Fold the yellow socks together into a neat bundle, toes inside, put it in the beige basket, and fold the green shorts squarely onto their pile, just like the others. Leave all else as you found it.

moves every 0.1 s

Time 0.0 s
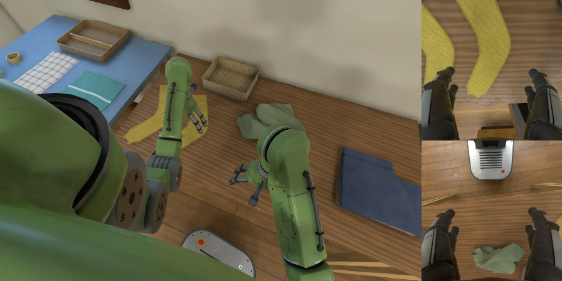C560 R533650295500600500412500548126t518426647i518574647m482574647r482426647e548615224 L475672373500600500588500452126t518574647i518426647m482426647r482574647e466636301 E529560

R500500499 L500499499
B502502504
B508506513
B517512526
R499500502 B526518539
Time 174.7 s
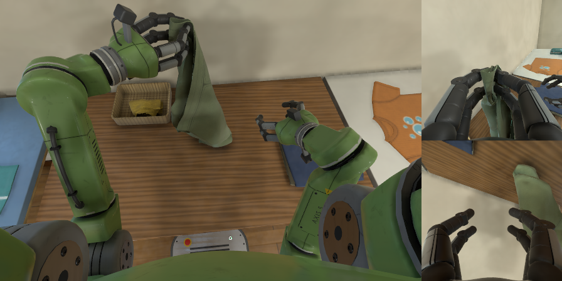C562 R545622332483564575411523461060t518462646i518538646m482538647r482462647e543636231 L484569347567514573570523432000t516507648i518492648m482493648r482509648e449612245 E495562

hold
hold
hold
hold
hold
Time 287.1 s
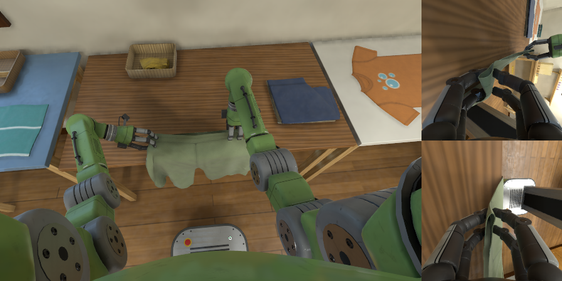C562 R523685352501597474508474404000t519492648i518507648m482506648r482492647e538624295 L443685345582557506557418496000t518505645i518490644m482492641r482507640e428628279 E495562

B551498500
B549498500
B545498501
B539499501
B532499501
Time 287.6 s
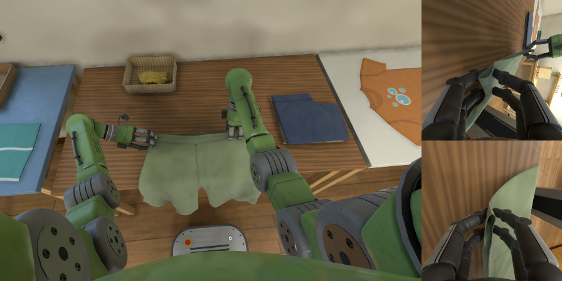C563 R523685351502597474508474404000t519492648i518507648m482506648r482492647e538624293 L443685344582557506557418496000t518505645i518490644m482492641r482507640e428628277 E495562

B524499500
B516499500
hold
hold
hold
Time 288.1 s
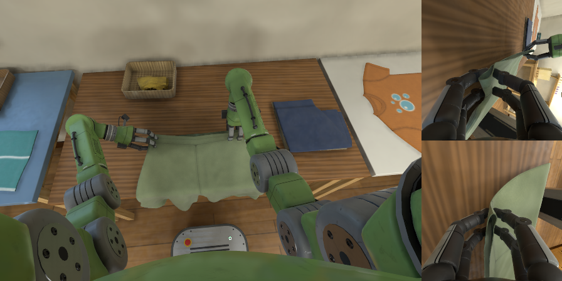C563 R523685351502597474508474404000t519492648i518507648m482506648r482492647e539624291 L443685344582557506557418496000t518505645i518490644m482492641r482507640e429628274 E495562

hold
hold
hold
R501500500 L500500500500500500500
R501499499
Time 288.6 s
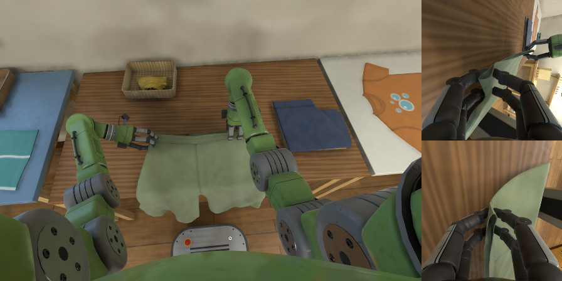C563 R523685352502597474508474404000t519492648i518507648m482506648r482492647e539624292 L443685344582557506557418496000t518505645i518490644m482492641r482507640e429628276 E495562

hold
L500497499i500514493
hold
hold
hold
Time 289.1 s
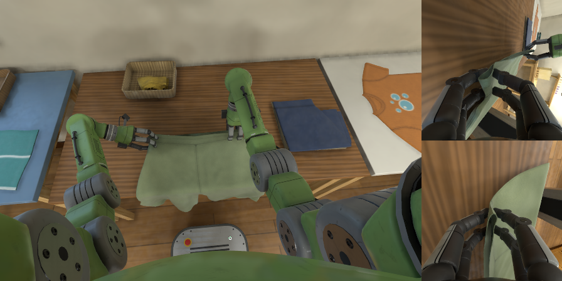C562 R523685352502597474508474404000t519492648i518507648m482506648r482492647e538624292 L443685345582557506557418496000t518505644i518489644m482492641r482507640e429628276 E495562

hold
hold
hold
hold
hold
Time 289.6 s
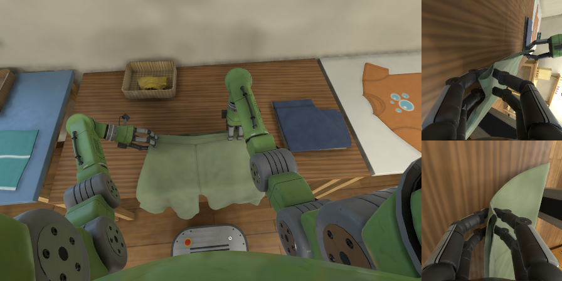C562 R523685352502597474508474404000t519492648i518507648m482506648r482492647e538624292 L443685345582557506557418496000t518505644i518489644m482492641r482507640e429628276 E495562

hold
hold
hold
hold
hold
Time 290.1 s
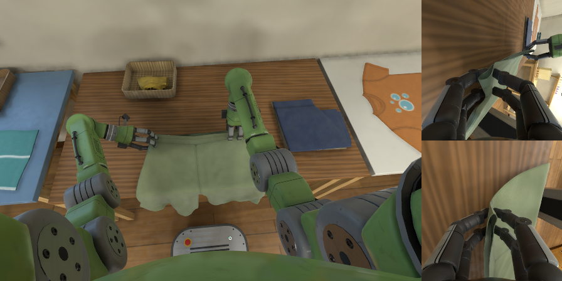C562 R523685352502597474508474404000t519492648i518507648m482506648r482492647e538624292 L443685345582557506557418496000t518505644i518489644m482492641r482507640e429628276 E495562

hold
hold
hold
hold
hold
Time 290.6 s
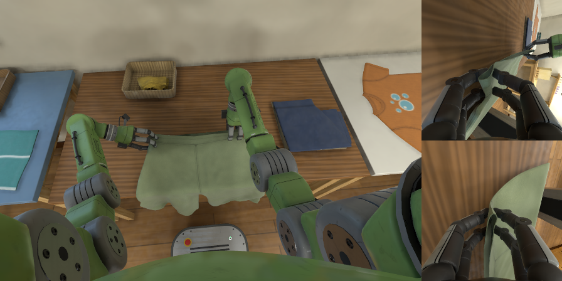C562 R523685352502597474508474404000t519492648i518507648m482506648r482492647e538624292 L443685345582557506557418496000t518505644i518489644m482492641r482507640e429628276 E495562

hold
hold
hold
hold
hold
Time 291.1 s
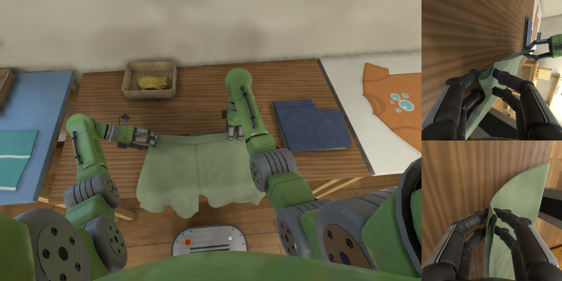C562 R523685352502597474508474404000t519492648i518507648m482506648r482492647e538624292 L443685345582557506557418496000t518505644i518489644m482492641r482507640e429628276 E495562

hold
hold
hold
hold
hold
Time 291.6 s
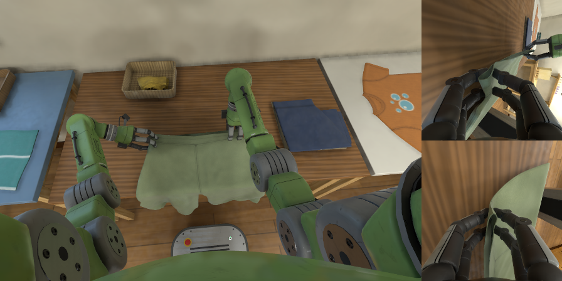C562 R523685352502597474508474404000t519492648i518507648m482506648r482492647e538624292 L443685345582557506557418496000t518505644i518489644m482492641r482507640e429628276 E495562

hold
hold
hold
hold
hold
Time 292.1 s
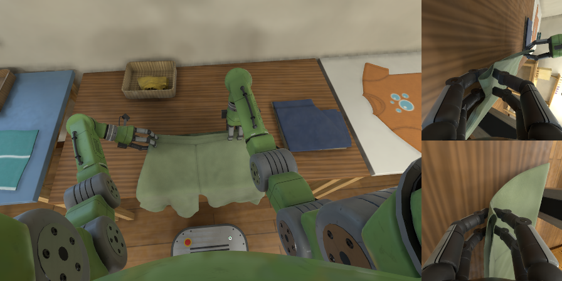C562 R523685352502597474508474404000t519492648i518507648m482506648r482492647e538624292 L443685345582557506557418496000t518505644i518489644m482492641r482507640e429628276 E495562

hold
hold
hold
hold
hold
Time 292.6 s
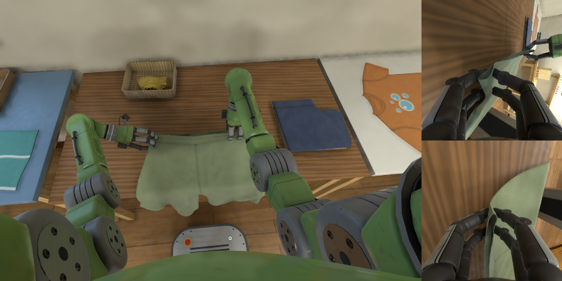C562 R523685352502597474508474404000t519492648i518507648m482506648r482492647e538624292 L443685345582557506557418496000t518505644i518489644m482492641r482507640e429628276 E495562

hold
hold
hold
hold
B503500500
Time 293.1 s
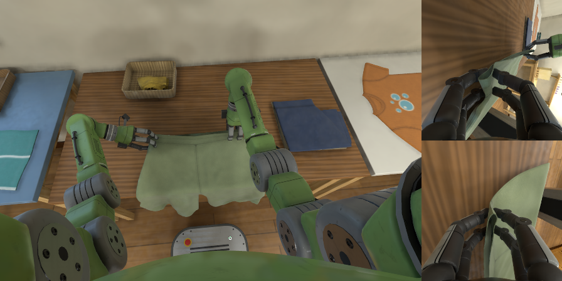C562 R523685352502597474508474404000t519492648i518507648m482506648r482492647e538624292 L443685345582557506557418496000t518505644i518489644m482492641r482507640e429628276 E495562

B510500500
B520500500
B530500500
B538500500
B544500500
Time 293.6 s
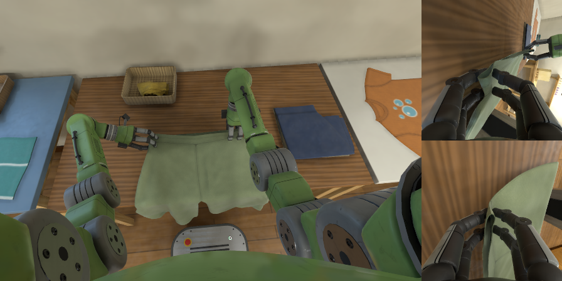C562 R523685353502597474508474404000t519492648i518507648m482506648r482492647e538624294 L443685346582557506557418496000t518505644i518489644m482492641r482507640e428628278 E495562

L499499502 B548500500
B551500500
B551500500
B550500500
B546500500
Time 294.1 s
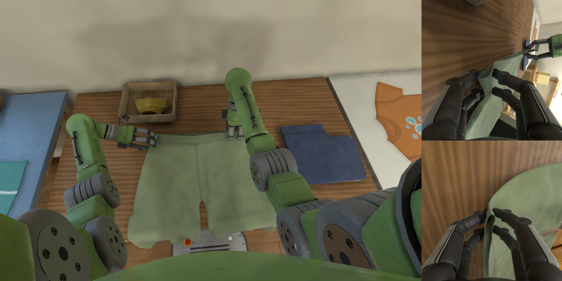C562 R523685352502597474508474404000t519492648i518507648m482506648r482492647e538624295 L443685344582557506557418496000t518505644i518489644m482492641r482507640e428628278 E495562

B541500500
B534500500
R501498497 B526500500
B516500500
hold
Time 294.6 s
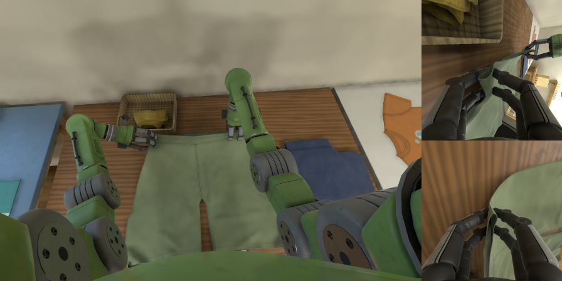C563 R523685351502597474508474404000t519492648i518507648m482506648r482492647e539624291 L443686343582557506557418496000t518505644i518489644m482492641r482507640e429628275 E495562

hold
hold
hold
hold
hold
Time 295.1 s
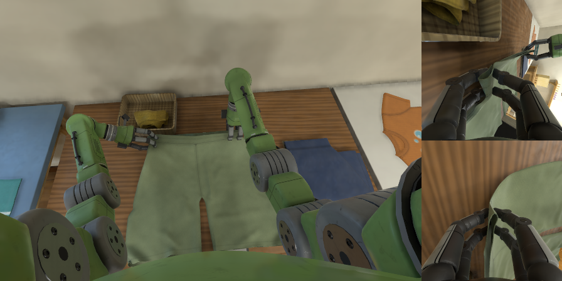C562 R523685352502597474508474404000t519492648i518507648m482506648r482492647e538624293 L443685345582557506557418496000t518505644i518489644m482492641r482507640e428628277 E495562

hold
hold
hold
R501502499499500500500 L501498498500500500500
R500507502497500500500 L502500499499499500500
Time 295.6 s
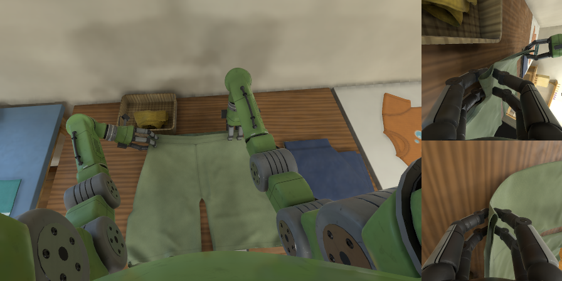C562 R523686352502596474508474404000t519492648i518507648m482506648r482492647e538624293 L443685345582557506557418496000t518505644i518489644m482492641r482507640e429628277 E495562

R500511504495500499500 L502501501499498501500
R500513505494499499500 L502501501498498501500
R500513505494499500500 L503500501498498501500
R500513504494500500500 L503500500499498501500
R500513503494500499500 L503501499499498501500
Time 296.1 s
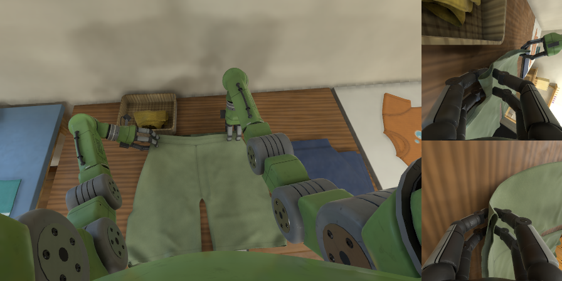C563 R523693354503593462508462408000t519492648i518507648m482506648r482492647e537620303 L444686345581558507559419500000t518505644i518489644m482492641r482507640e430629275 E495562

R500512503494499499500 L503501499498498501500
R500510503495499499500 L503501500
R500508502497500500500 L502500500499499501500
R500504501499500500500
hold
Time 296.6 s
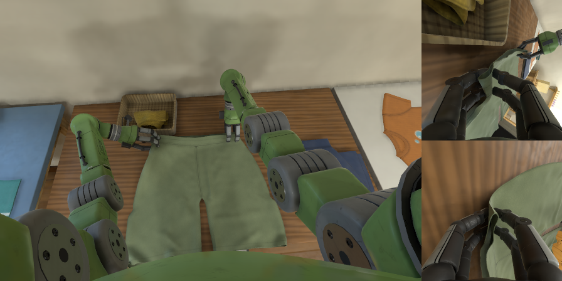C563 R522698356504589454508454411000t519492648i518507648m482506648r482492647e535613313 L445687345580560507560420504000t518505644i518489644m482492641r482507640e431629275 E495562

hold
R501499497 L501499499
hold
hold
hold
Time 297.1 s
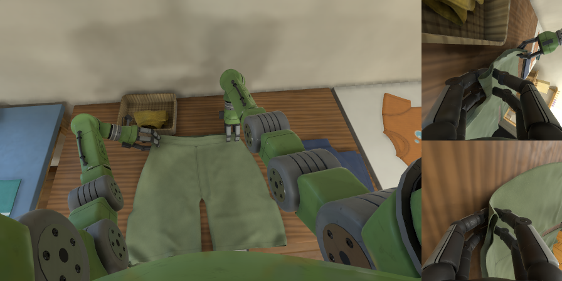C562 R522698356504589455508455411000t519492648i518507648m482506648r482492647e534613314 L445687345580560507560420504000t518505644i518489644m482492641r482507640e431629275 E495562

hold
hold
R501498499
R501497500t500521487i500470480m500472480r500528482
R501497500t500497497i500498495m500500495r500501496
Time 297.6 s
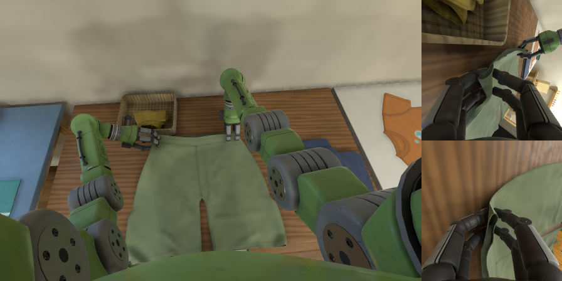C562 R522697357504589455508455411000t519492647i518507648m482506647r482492647e534612314 L445687345580560507560420504000t518505644i518489644m482492641r482507640e431629275 E495562

R501497500t500478499i500522499m500523499r500479500
R501496501t500475500i500527499m500528500r500474500
R501496501t500477501i500528501m500528501r500473501
Rt500491500i500513500m500513500r500487500
Rt500499500i500503500m500503500r500497500
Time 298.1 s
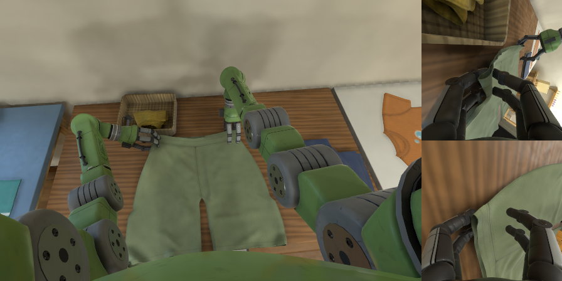C562 R522697357504589455508455411051t519466647i518534646m482534646r482466647e534611315 L445687345580560507560420504000t518505644i518489644m482492641r482507640e430629275 E495562

hold
Rt500503499i500495499m500495499r500505499
Rt500508498i500489498m500489498r500511498
Rt500509499i500488498m500488498r500512498
R500498499t500505499i500493499m500493499r500507499
R501494502502500500500t500503500i500497500m500497500r500503500
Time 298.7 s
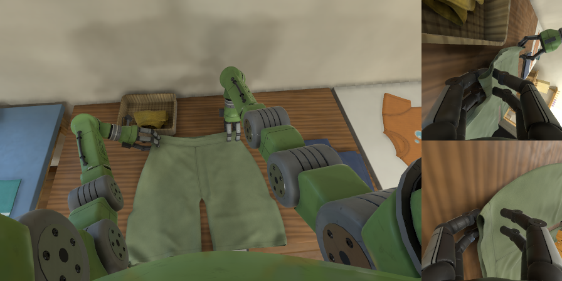C562 R522697358504589455508455411032t519475645i518523645m482523645r482477645e534611315 L445687345580560507560420504000t518505644i518489644m482492641r482507640e431629275 E495562

R501489505504500501500i500499501m500499501r500501501
R501484507507500501500t500501501i500501501m500501501r500500501
R501480507509501501500t500495502i500507502m500507502r500493502
R502476502510503500500t500491501i500510501m500510501r500490501
R503473496511504500500i500509501
